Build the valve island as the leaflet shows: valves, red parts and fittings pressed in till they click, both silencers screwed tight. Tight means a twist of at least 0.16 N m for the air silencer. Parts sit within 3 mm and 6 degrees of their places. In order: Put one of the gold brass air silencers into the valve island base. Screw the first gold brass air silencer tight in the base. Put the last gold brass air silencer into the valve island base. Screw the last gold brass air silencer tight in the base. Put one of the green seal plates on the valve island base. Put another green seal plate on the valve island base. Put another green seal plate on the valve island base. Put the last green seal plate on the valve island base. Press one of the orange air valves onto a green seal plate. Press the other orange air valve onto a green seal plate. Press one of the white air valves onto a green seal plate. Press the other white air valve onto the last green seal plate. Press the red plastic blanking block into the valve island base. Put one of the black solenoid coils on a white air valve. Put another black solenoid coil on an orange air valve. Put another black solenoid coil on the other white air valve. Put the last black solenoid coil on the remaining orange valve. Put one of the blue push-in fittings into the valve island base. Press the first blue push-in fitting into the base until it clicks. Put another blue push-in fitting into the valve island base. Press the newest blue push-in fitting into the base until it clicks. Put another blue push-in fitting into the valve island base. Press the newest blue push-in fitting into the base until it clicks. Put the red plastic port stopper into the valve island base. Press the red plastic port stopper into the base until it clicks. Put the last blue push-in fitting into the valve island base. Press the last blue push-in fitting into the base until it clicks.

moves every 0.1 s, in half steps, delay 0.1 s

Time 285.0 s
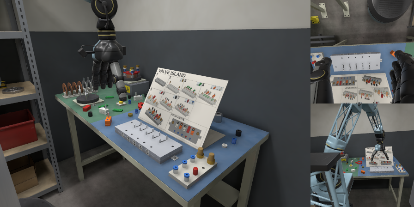C520 R464548423500600500442500582152t500408676i530590678m500590678r470590678e377404405

hold
Ri500503499r500503499
Ri500513494r500513494
Ri500520490r500520490
Ri500527483r500527483
Ri500521485r500521485
Ri500514489r500514489
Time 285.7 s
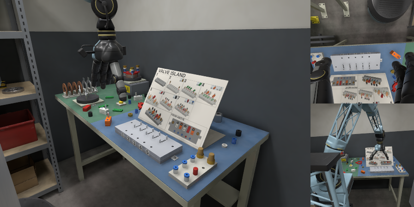C520 R464548423500600500442500581152t500407676i530618663m500590678r470618663e377404405

Ri500507494r500507494
hold
hold
B505500500
B518500500
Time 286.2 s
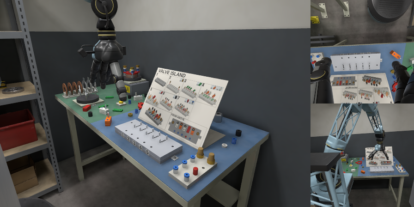C520 R464548423501600500442500581152t500407676i530624657m500590678r470624657e377404406

B534500500
B546500500
B552500500
B552500500
B544500499
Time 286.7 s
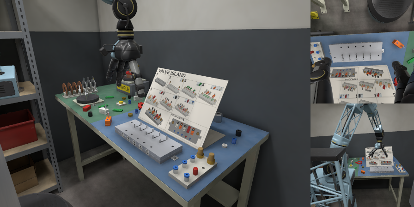C520 R480548435501600500442500581152t500407676i530624657m500590678r470624657e391404415

B530500499
B514500500
hold
hold
hold
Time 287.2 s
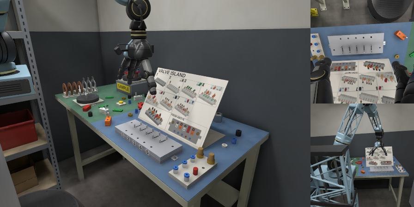C520 R489548441500600500442500582152t500407676i530624657m500590678r470624657e402404423

R504502498500502500500
R512506486500512500500t500504500m500497500
R527512472500526498500t500507500m500493500
R546520454502546498500t500510500m500490500
R560528438502560498500t500510499m500490499
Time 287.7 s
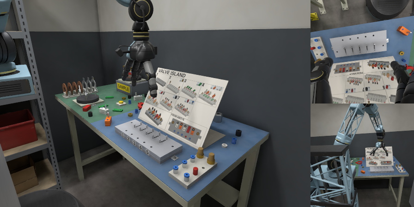C520 R494550436501600500458500591145t500415676i530624657m500583679r470625657e406407422

R573534426502572498500t500509499m500490499
R581538423501578496500t500508500m500490500
R585540422501580496500t500507500m500490500
R587540422501580496500t500506500m500489500
R589542422503580496500t500507500m500489500
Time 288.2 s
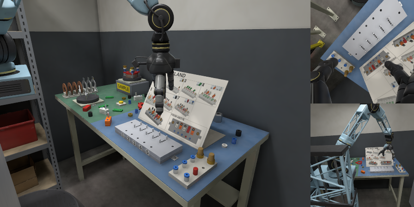C520 R515560416503600501526498597116t500427676i530624657m500566678r470625657e422419419

R589542426503580496500t500507499m500489500
R591544428503580496500t500508499m500489500
R594546431503578496500t500508500m500489500
R595550437503578496500t500509500m500488500
R592554446503574496500t500509500m500488500
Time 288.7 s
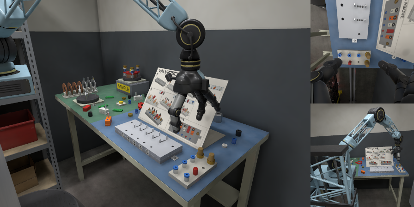C520 R539572397506600502583494555089t500437676i530625657m500549678r470625657e440439417

R584562463503562496500t500509500m500488500
R570568479503546496500t500509500m500489500
R543564492501526496500t500509500m500489500
R518552500499510496500t500510500m500488500
R504528503t500511500m500494500
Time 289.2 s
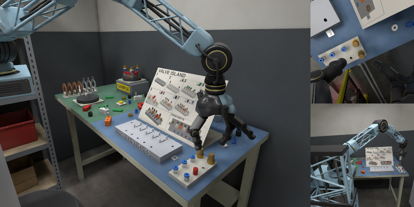C520 R554587392508600502597492522059t500450676i530625657m500532678r470625657e452460417

R500510502500500498500t500512500m500495500
Rt500512500m500496500
Rt500512500
Rt500512500m500498500
Rt500504499i500499501m500492498r500499501
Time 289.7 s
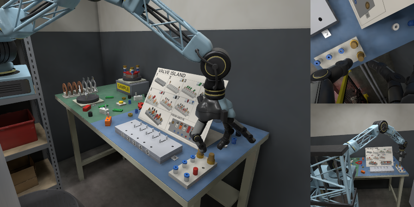C520 R554589392509600502597491522036t500467676i530625657m500526678r470625657e452460417

Rt500513496i500494505m500478492r500494505
R500502500t500502500i500501500m500501500r500501500
R500512500t500502501
R500520498
R501524496
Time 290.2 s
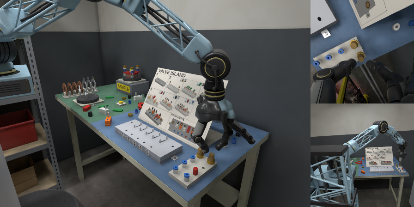C520 R554591392508600502597491522028t500472676i530624657m500523677r470624657e453461417

R502524498m500502501
R500524500
R498524500
R498522498
R498520500
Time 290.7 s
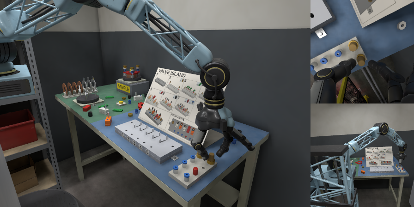C520 R554597392508600502597491522030t500472676i530625657m500525678r470625657e454465416

R500512500
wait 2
R500500500t500501500m500499500
Rt500504500m500495500
Rt500505500m500495500
R500500500t500505500m500495500
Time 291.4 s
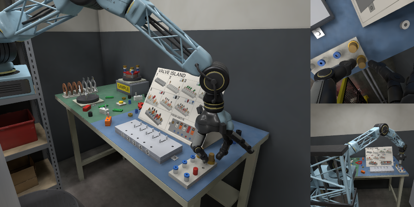C520 R554599391509600502597491522025t500474676i530625657m500523678r470625657e455466416

Rt500505500m500495500
Rt500505500m500495500
Rt500499500m500495500
Rt500503499i500499501m500495498r500499501
R500500500t500509497i500494505m500487495r500494505
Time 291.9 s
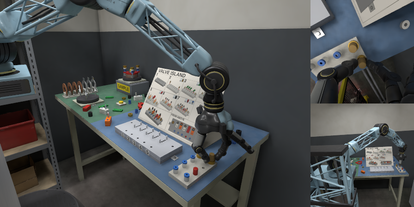C520 R554599391509600502597491522018t500477676i530625657m500518679r470625657e455466416

R500496500t500514494i500493506m500481491r500493506
R500480500t500514494i500492506m500481491r500492506
R496460499500498500500t500515494i500492506m500480491r500492506
R481436494500492500500t500514495i500492506m500480492r500492506
R461424493498482500500i500492505r500492505
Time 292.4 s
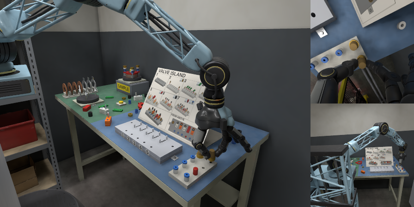C520 R553592391509600502597491524014t500479675i530613666m500517678r470613666e452461416

R430428507496458502500i500492505r500492505
R405446527495434505500i500492505r500492505
R397464548495420505500i500492505r500492505
R401478561497414504500i500492505r500492505
R408488570497412506500
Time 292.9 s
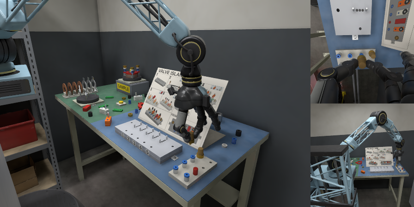C520 R531579399506600502568495573014t500479676i530601674m500517678r470601674e438437414

R411494574497412506500
R416496580497412506500
R418498583499412506500
R424498584499412506500
R425500586501414506500
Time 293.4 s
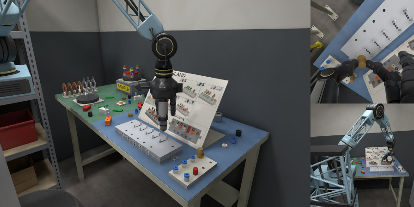C520 R509578419501600501496499600014t500479676i530598675m500517678r470598675e428426415

R427502590501414506500
R427504592503412506500
R429506592503412506500
R431506592505414505500
R434510593505414507500
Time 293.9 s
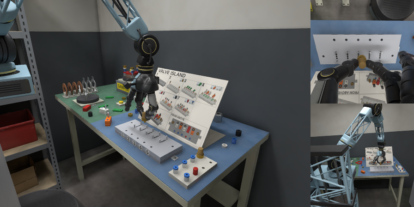C520 R490579443496600501426497567014t500479676i530598675m500517678r470598676e423421417

R434514595505416507500
R441526588505422505500
R450534577506434503500
R468542549504458503500
R487542522502482504500
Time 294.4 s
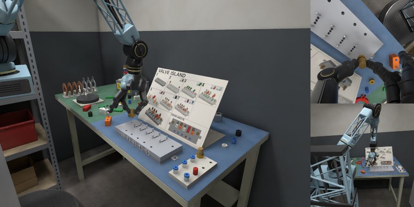C520 R476586463492600500401492511014t500479676i530598675m500517678r470598676e428424420

R499528506502496502500
hold
hold
hold
hold
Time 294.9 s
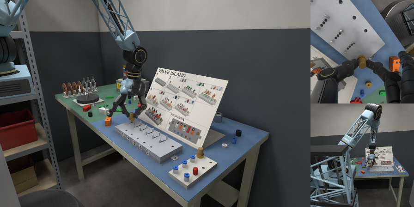C520 R476590464491600501401491509014t500479676i530598675m500517678r470598676e430427419

R499502504498500498500
R495504509494500497500
R495504511494500497500
R497506506
R498510500
R498512498
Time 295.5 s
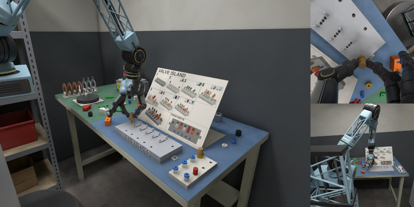C520 R475591465493600498401493509014t500479676i530598675m500517678r470598676e431427424

R500512500
R500510500
R500508500
hold
hold
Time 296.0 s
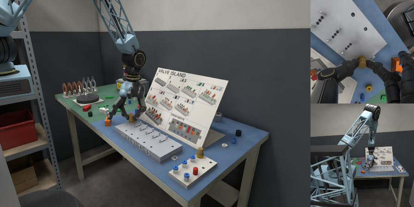C520 R475594465493600498401493509014t500480676i530598675m500517678r470598676e433428425

R498500502498516500500t500517494i500501499m500475489r500501499
R498500502498538500500t500526488i500502499m500462479r500502499
R498500502500562500500t500531484i500500499m500456473r500500499
R500500502500582500500i500499500r500499500
R498500502500600500500i500498501r500498501
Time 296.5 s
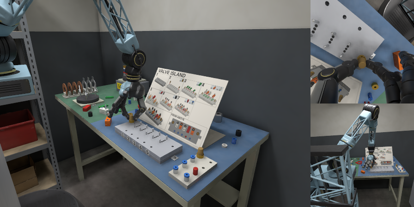C520 R475594465492600500409493540013t500480676i530598675m500515677r470598675e432426429

R498500502500612500500i500497501r500497501
R498500502500616500500
R498500502500616500500
R497500504500616500500
R497500504500618500500
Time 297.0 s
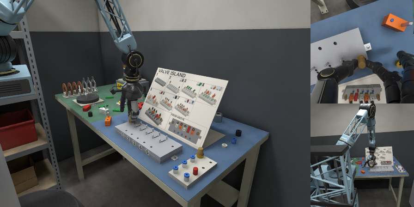C520 R476594464496600506484493599013t500479676i530595676m500515677r470595676e429422438

R497500506500618502500
R497500506500616502500
R497500508500616500500
R497500508500616500500
R497500508500616500500
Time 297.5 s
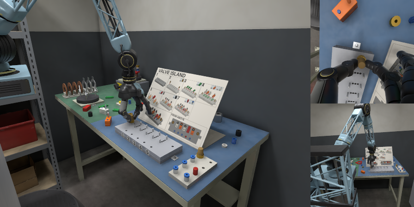C520 R476594463503600507578493562013t500479676i530595676m500515677r470595676e426420452

R497500510500616500500
R498500512500616500500
R500500512500616500500
R500500512500614500500
R502500512500612498500
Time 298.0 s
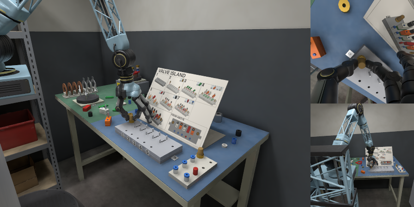C520 R475594463507600501593494464013t500479675i530595676m500515677r470595676e422420472

R502500512500608500500
R504500512500604500500e480528608
R506500511498600500500e479534606
R506500511498598500500e482536595
R505500509500598500500e485538585
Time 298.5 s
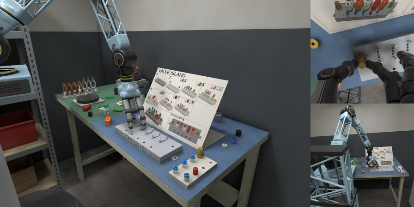C520 R474594464504600494526493404013t500480675i530595676m500516677r470595676e418427496

R507500509500598498500
R507500507500596498500
R507500507500596500500
R505500505500596500500
R505500505500592500500
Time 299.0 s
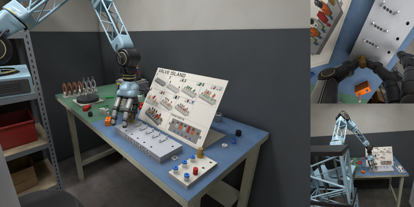C520 R474594464498600492443493418013t500481675i530595676m500517678r470595676e415437514

R505500505500580498500
R502500504500560498500
R502500504500530500500
R502500504502510500500
hold
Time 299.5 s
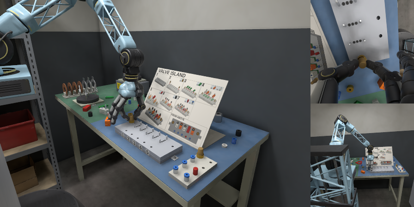C520 R475594465495600493410492458013t500481675i530595676m500517678r470595676e415443519

hold
R500498502t500517493m500473487
R500496500500498500500t500502499m500497499
R500492500500494500500t500499500m500500501
R500490500500484500500m500501500
R500486498502464500500t500500499e492478487
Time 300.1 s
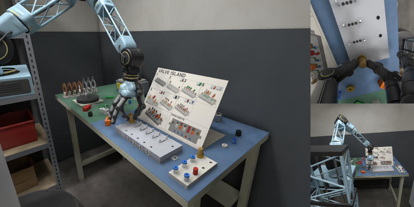C520 R475594465495600494410493457016t500479676i530595676m500518679r470595676e414442519

R500482498502442500500t500499500m500500499
R500478498500422500500t500495500m500503499
R500478498500408498500i500514493m500506499r500514493
R498482498500402500500i500517491r500517491
R500488498500402500500i500517490m500503500r500517490
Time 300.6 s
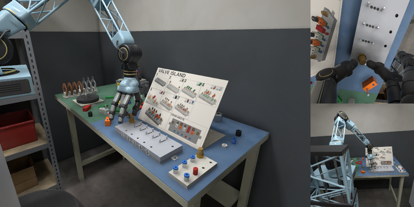C520 R475589464500600492455493411025t500475675i530602673m500523677r470602673e412430508

R500492500500404500500i500516489r500516489
R500494500500404500500i500513490r500513490
R500496498500404500500i500509493r500509493
R502498498502404500500
R502500498502402500500i500502498r500502498
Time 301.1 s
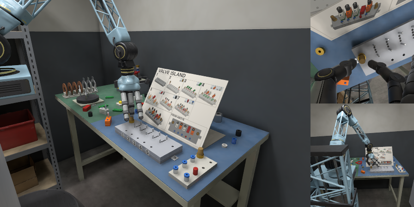C520 R475587464506600494540492409027t500474675i530623658m500525678r470623658e414420489

R502498498502400500500
R500498500502398500500i500501499r500501499
R500500500500398500500i500504496r500504496
R502500500500394500500r500504496
R502500502502390502500i500504497
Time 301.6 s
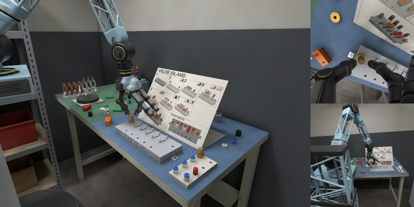C520 R475587464508600501597493477027t500474675i530622659m500525678r470622659e418415468

R502498500502384502500r500504496
R502500500502382500500i500502498
R500500500502382500500
R500500502502382502500e516508435
R500500500500380502500r500504496
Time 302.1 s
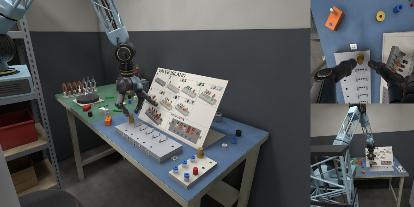C520 R476587465503600507568493573027t500474675i530625656m500525678r470622659e422416449

R500500502500380500500
R500500502502380500500
R500500500502382502500
R498506500500382502500
R498512502500382500500
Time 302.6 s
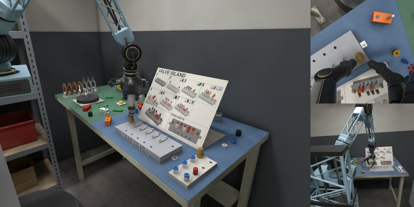C520 R475587465494600505466493594027t500474675i530625656m500525678r470622659e426419436

R498518500500380500500
R498522498500382500500
R498524500500400500500
R498522502500424500500
R498512500500456500500
